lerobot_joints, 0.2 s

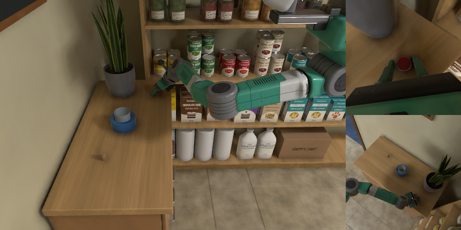R joints -11 78 95 86 -44 -57 124, 591 -373 20, 57 -35 -74, -53 -85 0, 48. Torso joints 313. Base. Camera 525 720 696, -2 -80 -60, -100 3 -1
{"j1.pos": -11.0, "j2.pos": 78.0, "j3.pos": 95.0, "j4.pos": 86.1, "j5.pos": -44.4, "j6.pos": -56.6, "j7.pos": 123.9, "grip.pos": 44, "t1.pos": 312.5, "forward.pos": 0.0, "left.pos": 0.0, "turn_left.pos": 0.0}

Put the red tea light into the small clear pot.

{"j1.pos": -11.0, "j2.pos": 78.0, "j3.pos": 95.0, "j4.pos": 86.1, "j5.pos": -44.4, "j6.pos": -56.6, "j7.pos": 123.9, "grip.pos": 29, "t1.pos": 312.5, "forward.pos": -0.1, "left.pos": 0.1, "turn_left.pos": 0.0}
